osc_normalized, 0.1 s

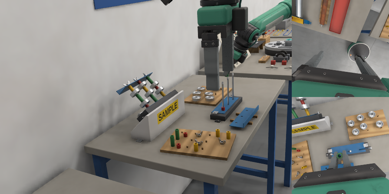R 571 -309 206, 47 -5 -88, -11 -99 0, 15. L 392 579 453, 0 0 -100, 0 -100 0, 110. Base. Camera 264 1134 611, 43 -84 -32, -90 -43 -10

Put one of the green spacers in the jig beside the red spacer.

[-0.023, -0.058, -0.001, 0.000, 0.000, 0.000, 1.00, 0.000, 0.000, 0.000, 0.000, 0.000, 0.000, -1.00, 0.000, 0.000, 0.000]
